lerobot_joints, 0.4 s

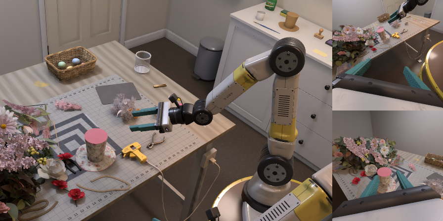R joints 17 4 -3 142 165 36 -15, 604 -305 213, 91 -10 -39, -1 -97 22, 58. L joints 30 -6 -3 130 51 65 27, 456 172 255, 40 -67 -62, -89 -15 -42, 110. Camera 583 790 1149, -6 -78 -62, -99 -2 13
{"right_j1.pos": 16.6, "right_j2.pos": 3.8, "right_j3.pos": -3.0, "right_j4.pos": 142.4, "right_j5.pos": 164.6, "right_j6.pos": 35.9, "right_j7.pos": -14.9, "right_grip.pos": 53, "left_j1.pos": 29.9, "left_j2.pos": -5.9, "left_j3.pos": -2.8, "left_j4.pos": 130.0, "left_j5.pos": 50.7, "left_j6.pos": 64.5, "left_j7.pos": 27.0, "left_grip.pos": 100}

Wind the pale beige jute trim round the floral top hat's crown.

{"right_j1.pos": -12.3, "right_j2.pos": 6.1, "right_j3.pos": -30.9, "right_j4.pos": 141.3, "right_j5.pos": 165.3, "right_j6.pos": 36.2, "right_j7.pos": -11.9, "right_grip.pos": 53, "left_j1.pos": 29.9, "left_j2.pos": -5.9, "left_j3.pos": -2.9, "left_j4.pos": 130.0, "left_j5.pos": 50.7, "left_j6.pos": 64.5, "left_j7.pos": 27.0, "left_grip.pos": 100}
